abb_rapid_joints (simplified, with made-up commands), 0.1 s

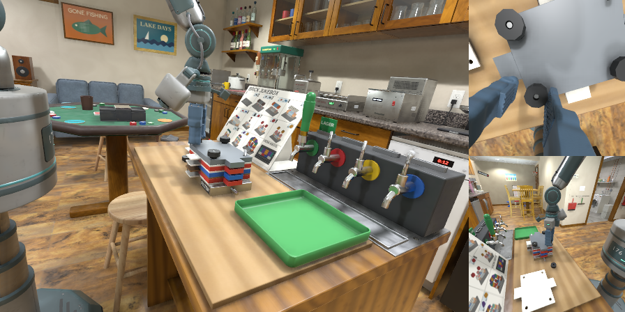R joints 24 40 109 -1 31 -166, 507 -214 119, 0 -1 -100, -61 -79 0, 41. Torso joints 258. Camera 228 -828 295, 53 79 -30, 84 -53 10
MoveAbsJ [24.1,40.0,108.9,-0.6,30.7,-165.7], v10, fine, tool0;
g_MoveTo 41.5;
Set_torso [258.1];

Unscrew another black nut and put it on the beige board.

MoveAbsJ [24.4,39.9,109.3,-0.5,30.5,-159.6], v20, fine, tool0;
